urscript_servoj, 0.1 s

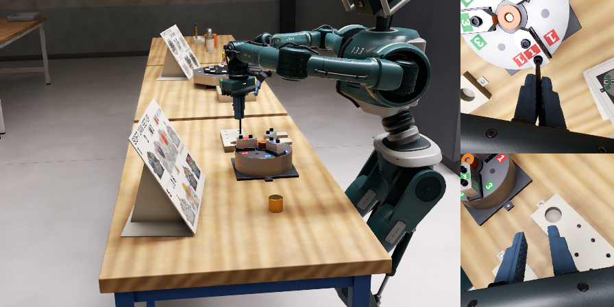R joints 103 91 -101 119 -66 60 -37, 402 -302 199, 31 55 -77, 86 -50 -1, 26. L joints 100 7 -95 78 100 -89 -159, 477 -26 187, 0 0 -100, 75 66 1, 6. Torso joints 372. Base. Camera 671 1836 692, -8 -94 -32, -100 9 -2
servoj([1.8039, 1.5946, -1.7546, 2.0815, -1.1495, 1.0488, -0.6505]) # right
rq_move(195) # right
servoj([1.7424, 0.1266, -1.6530, 1.3591, 1.7447, -1.5513, -2.7678]) # left
rq_move(242) # left
set_torso([0.372])
set_base([0.000, 0.000, 0.0000])

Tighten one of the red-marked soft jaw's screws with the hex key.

servoj([1.8027, 1.5944, -1.7558, 2.0817, -1.1503, 1.0470, -0.6512]) # right
servoj([1.7716, 0.1276, -1.6780, 1.3534, 1.7795, -1.5405, -2.3524]) # left
rq_move(255) # left
